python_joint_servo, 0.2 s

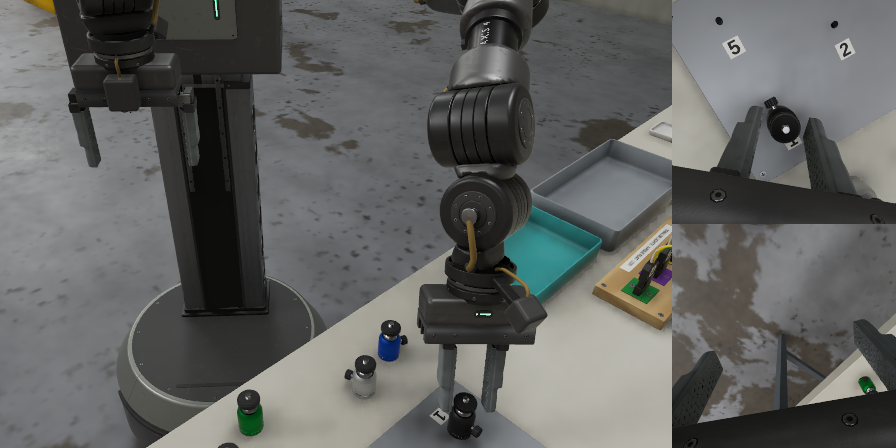R joints 136 -9 -131 103 -33 35 -157, 456 12 218, 0 0 -100, 0 100 0, 110. L joints 98 32 -124 63 -48 9 -54, 719 377 63, 34 -4 -94, -3 -100 3, 35. Torso joints 691. Camera 1117 202 576, -81 6 -58, 6 100 2
right.servo_j([2.382, -0.160, -2.280, 1.796, -0.582, 0.617, -2.736])
right.gripper.move(0.110)
left.servo_j([1.713, 0.565, -2.161, 1.099, -0.838, 0.163, -0.949])
left.gripper.move(0.035)
torso.move(0.691)

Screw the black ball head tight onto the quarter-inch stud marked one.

right.servo_j([2.383, -0.163, -2.277, 1.796, -0.583, 0.617, -2.733])
left.servo_j([1.665, 0.477, -2.063, 0.937, -1.038, 0.157, -0.536])
